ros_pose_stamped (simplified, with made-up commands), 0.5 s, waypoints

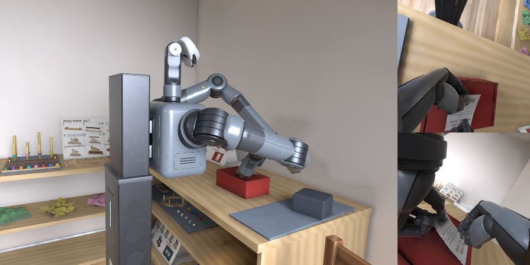R 526 98 884, -29 48 -83, -19 82 54, 0, tips 15 45 119, 24 51 125, 6 50 124, -13 42 60. L 462 90 878, 44 82 -36, 51 10 85, 0, tips 17 -42 122, 24 -53 124, 6 -52 123, -14 -43 56. Base. Camera -354 -895 1216, 50 86 -13, 87 -50 3
right_pose: {position: {x: 0.5259, y: 0.0976, z: 0.8840}, orientation: {x: 0.131, y: -0.947, z: -0.271, w: 0.113}}
right_gripper: {position: 0.0000}
right_thumb: {thumb_x: 0.0154, thumb_y: 0.0448, thumb_z: 0.1194}
right_index: {index_x: 0.0238, index_y: 0.0508, index_z: 0.1245}
right_middle: {middle_x: 0.0056, middle_y: 0.0500, middle_z: 0.1239}
right_ring: {ring_x: -0.0134, ring_y: 0.0416, ring_z: 0.0600}
left_pose: {position: {x: 0.4616, y: 0.0898, z: 0.8785}, orientation: {x: 0.361, y: 0.742, z: 0.565, w: 0.020}}
left_gripper: {position: 0.0000}
left_thumb: {thumb_x: 0.0170, thumb_y: -0.0422, thumb_z: 0.1220}
left_index: {index_x: 0.0240, index_y: -0.0529, index_z: 0.1241}
left_middle: {middle_x: 0.0056, middle_y: -0.0521, middle_z: 0.1235}
left_ring: {ring_x: -0.0136, ring_y: -0.0433, ring_z: 0.0559}
base: {forward: 0.0000, left: 0.0000, turn_left: 0.000}

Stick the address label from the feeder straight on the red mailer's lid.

right_pose: {position: {x: 0.5244, y: 0.1032, z: 0.8573}, orientation: {x: 0.130, y: -0.946, z: -0.274, w: 0.116}}
right_thumb: {thumb_x: 0.0155, thumb_y: 0.0421, thumb_z: 0.1194}
right_index: {index_x: 0.0239, index_y: 0.0517, index_z: 0.1250}
right_middle: {middle_x: 0.0056, middle_y: 0.0513, middle_z: 0.1248}
right_ring: {ring_x: -0.0135, ring_y: 0.0435, ring_z: 0.0553}
left_pose: {position: {x: 0.4619, y: 0.0898, z: 0.8782}, orientation: {x: 0.361, y: 0.742, z: 0.565, w: 0.020}}
left_thumb: {thumb_x: 0.0230, thumb_y: -0.0737, thumb_z: 0.1040}
left_index: {index_x: 0.0220, index_y: -0.0331, index_z: 0.1141}
left_middle: {middle_x: 0.0056, middle_y: -0.0369, middle_z: 0.1146}
left_ring: {ring_x: -0.0134, ring_y: -0.0435, ring_z: 0.0559}
